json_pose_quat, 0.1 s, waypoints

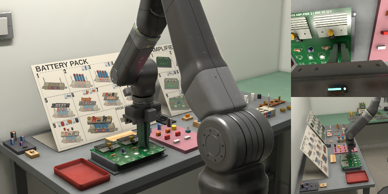R 474 -215 33, 0 0 -100, -20 -98 0, 8. Base. Camera -312 769 529, 60 -76 -27, -79 -62 -1
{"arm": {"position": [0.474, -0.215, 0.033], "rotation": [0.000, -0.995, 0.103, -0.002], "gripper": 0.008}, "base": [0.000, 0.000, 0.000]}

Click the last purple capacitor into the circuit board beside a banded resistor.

{"arm": {"position": [0.474, -0.215, 0.032], "rotation": [0.002, -0.995, 0.104, -0.001], "gripper": 0.018}}
